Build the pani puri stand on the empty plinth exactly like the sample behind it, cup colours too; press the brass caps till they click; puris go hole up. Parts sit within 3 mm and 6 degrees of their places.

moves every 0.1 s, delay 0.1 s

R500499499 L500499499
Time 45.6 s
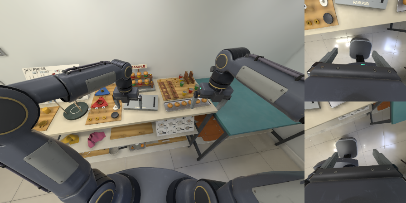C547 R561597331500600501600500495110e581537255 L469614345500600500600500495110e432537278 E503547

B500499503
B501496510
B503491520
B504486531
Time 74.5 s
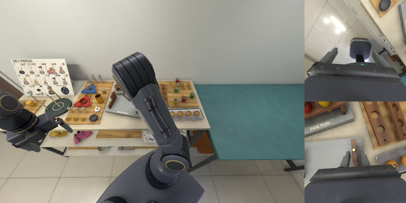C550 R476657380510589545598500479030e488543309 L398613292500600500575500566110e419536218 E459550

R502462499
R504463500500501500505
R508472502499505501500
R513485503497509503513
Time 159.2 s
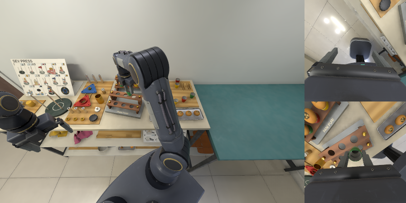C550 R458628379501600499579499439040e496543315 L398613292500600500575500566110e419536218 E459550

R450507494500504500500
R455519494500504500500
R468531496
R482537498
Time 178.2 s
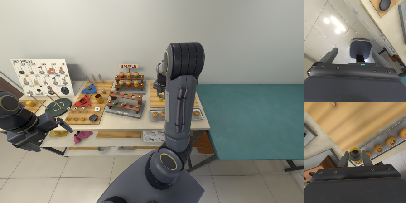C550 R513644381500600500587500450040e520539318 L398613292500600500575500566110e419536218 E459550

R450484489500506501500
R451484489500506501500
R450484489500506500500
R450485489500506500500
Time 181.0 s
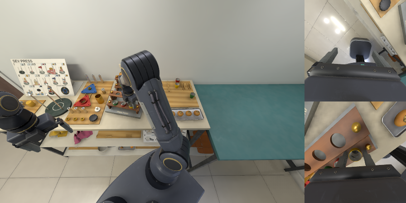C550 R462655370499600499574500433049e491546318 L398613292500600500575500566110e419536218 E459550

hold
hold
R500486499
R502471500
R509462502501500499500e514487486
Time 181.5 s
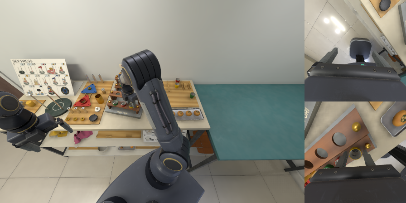C550 R462651370499600499575500433049e492545317 L398613292500600500575500566110e419536218 E459550

R520460506502499499500e520487486
R534473510503497498500
R547487513504496497500
R551499514504496497500
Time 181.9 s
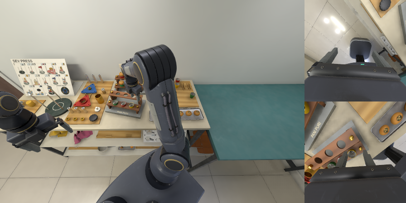C550 R473638373501600503576501436049e501539312 L398613292500600500575500566110e419536218 E459550

R552503515504497498503
R552505516504497498500
R552505518504496497500
R549505521504496497500
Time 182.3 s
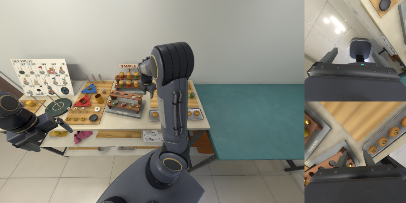C550 R496639380504600509580502440052e512537313 L398613292500600500575500566110e419536218 E459550

R546505524505496497500
R545505529505496497500
R542505533505496497500
R538505537504496497500
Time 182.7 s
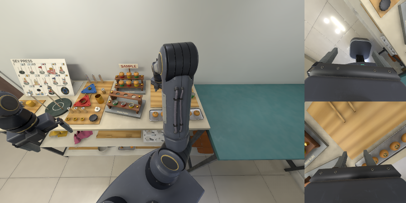C550 R516642393508598516584502445052e517539318 L398613292500600500575500566110e419536218 E459550

R534504539504496497500
R533505541505496497500
R532505543505496497500
R531504543505496498500
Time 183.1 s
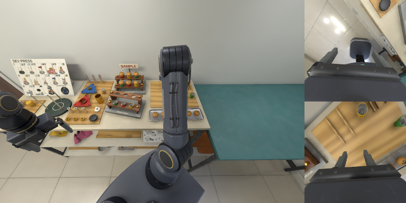C550 R531644410511597522587501450052e517546329 L398613292500600500575500566110e419536218 E459550

R531504543505496498500
R531504543505496497500
R530504543505496497500
R530505543504496498500
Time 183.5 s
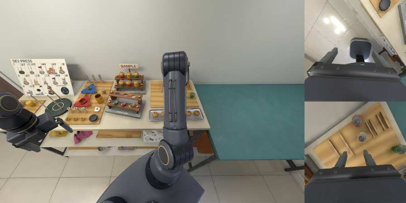C550 R545646430514595529590501456052e521556342 L398613292500600500575500566110e419536218 E459550

R530506542504497498503
R528509539505497498500
R523512533505496498500
R515514522
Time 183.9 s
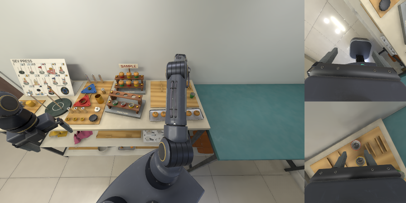C550 R557650448515593535592500461055e528572353 L398613292500600500575500566110e418536218 E459550

R507514511502499499500
R502508503
hold
hold
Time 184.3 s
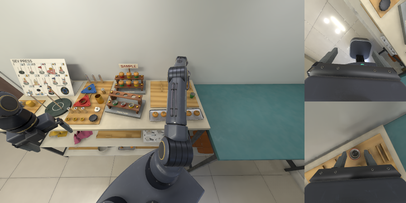C550 R561656452515592537593500462055e531581358 L398613291500600500575500566110e418536218 E459550

R499498499
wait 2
R499498499
R499498498
R499498498
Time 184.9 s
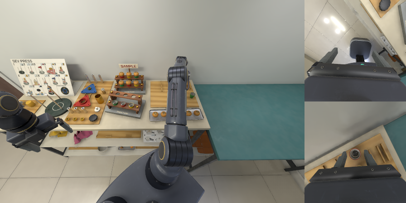C550 R560655453515591537593500462055e531581358 L398613291500600500575500566110e418536218 E459550

hold
hold
hold
R499506499
R499512499
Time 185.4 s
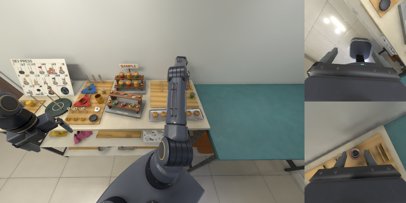C550 R560655453515591538593500462055e531580358 L398613292500600500575500566110e418536218 E459550

R500513498
R500511498
hold
R499501499
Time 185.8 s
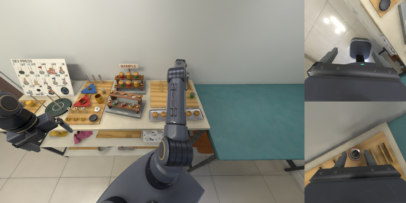C550 R560661452515591537593500462055e531583359 L398613292500600500575500566110e418536218 E459550

hold
R500499499500500500483
hold
hold
R500498498
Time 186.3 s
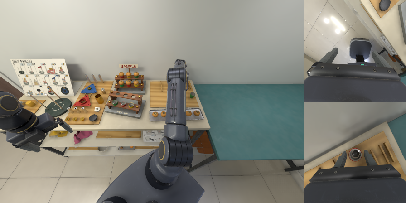C550 R560662453515591537593500462055e531583359 L398613291500600500575500566110e418536218 E459550

hold
hold
hold
hold
R498484497
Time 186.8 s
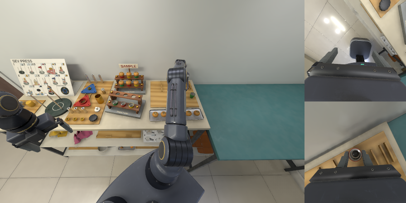C550 R560661453515592537593500462040e531583359 L398613291500600500575500566110e418536218 E459550

R495470493
R488462482
R481463471500501500500
R474472463500502500500
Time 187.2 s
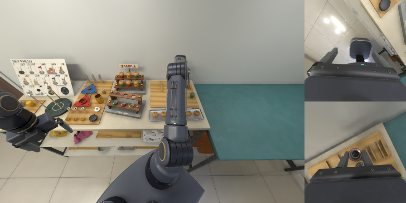C550 R556649447515591538593500462040e529574355 L398613291500600500575500566110e418536218 E459550

R471483458500502500500e478459469
R469489455500502500500
R468492455
R468493455500502500500
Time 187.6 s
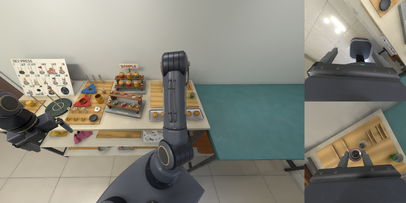C550 R544643430516591538592500460040e520555341 L398613292500600500575500566110e419536218 E459550

R468493454
R468493455499502500500
R466493457499502500500
R463492461500502499500
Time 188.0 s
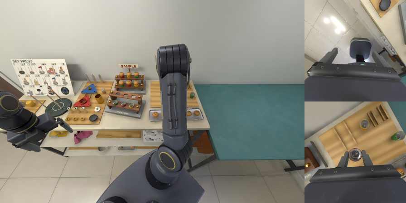C550 R530640411517591537590501457040e515544326 L398613292500600500575500566110e419536218 E459550

R459492465500502499500
R453492471499502500500
R451493478499502500500
R449493486500502500500
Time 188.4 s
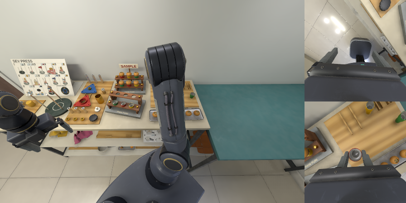C550 R508637396518591536589500455040e505538311 L398613292500600500575500566110e419536218 E459550

R448493492500502500500
R445493495500502500500
R445493497500502500500
R447493498
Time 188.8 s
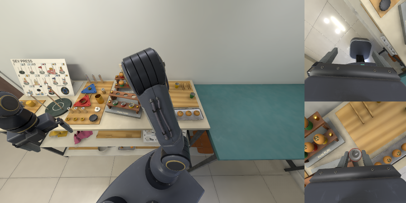C550 R488634393520591536588500452040e495540308 L398613292500600500575500566110e419536218 E459550

R446493498500501501500
R447494498500502501500
R447494498500502500500
R447494498
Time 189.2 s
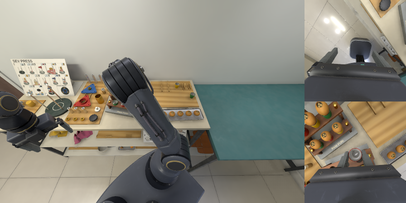C550 R464632393520591535586500450040e482546306 L398613292500600500575500566110e419536218 E459550

R447495498500501500500
R451499499500502500500
R457504499
R471509499
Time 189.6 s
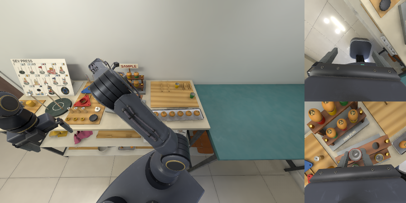C550 R439631392522591534585499447040e468558309 L398613292500600500575500566110e419536218 E459550

R484512499500500501500
R495508499
hold
hold
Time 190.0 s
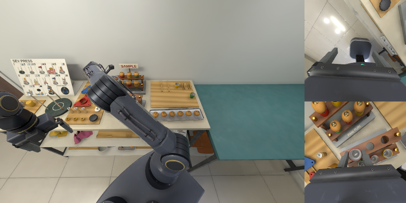C550 R434635392522591534585500447040e465561310 L398613292500600500575500566110e419536218 E459550

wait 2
R502499500
R503500500
hold
R502499500
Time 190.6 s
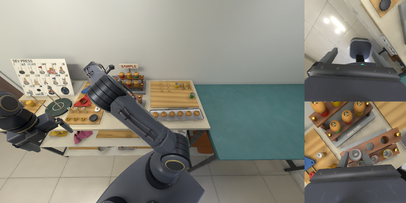C550 R435635392521592534585500447040e466561310 L398613292500600500575500566110e419536218 E459550

hold
hold
R500506500500501501500
R500513500
R501515499
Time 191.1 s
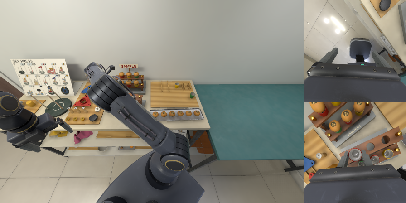C550 R435637392521592534585500447040e465561310 L398613292500600500575500566110e419536218 E459550

R501514499
R501513499
R501511499499500500509
R501506499
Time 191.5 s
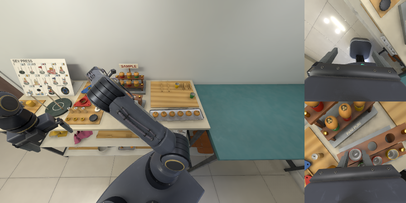C550 R435644392521592533585500447040e464564311 L398613292500600500575500566110e419536218 E459550

R501501500
hold
hold
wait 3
R503485499
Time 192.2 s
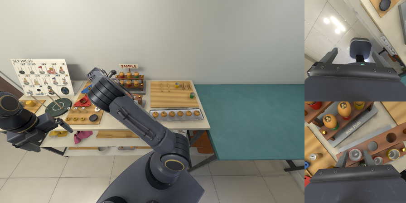C550 R435644392521592533585500447049e463564311 L398613292500600500575500566110e419536218 E459550

R508473499
R525474499499498501500
R543484500498496501500e525474495
R552494500498496501500
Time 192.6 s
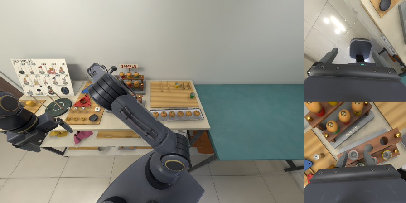C550 R440636392520592533585500448049e468558310 L399613292500600500575500566110e419536218 E459550

R553501500497497501500
R554505500497497501500
R554506500497496501500
R554505499498496501500
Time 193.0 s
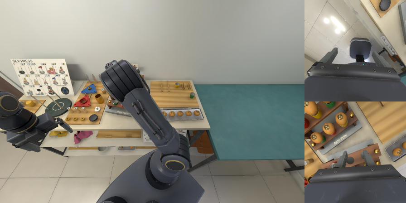C550 R462636393517594530588500453049e481548310 L398613292500600500575500566110e419536218 E459550

R553505499498497501500
R554505499497497501500
R553505500497496501500
R553506501497496501500
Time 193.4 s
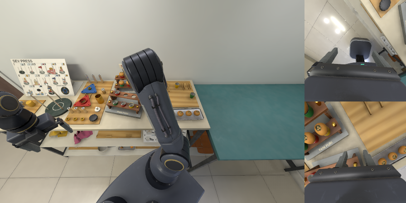C550 R485639393513595528591500458049e496542313 L398613292500600500575500566110e419536218 E459550

R553506503497497501503
R552506507497497501500
R550506512497496501500
R548505519498496501500
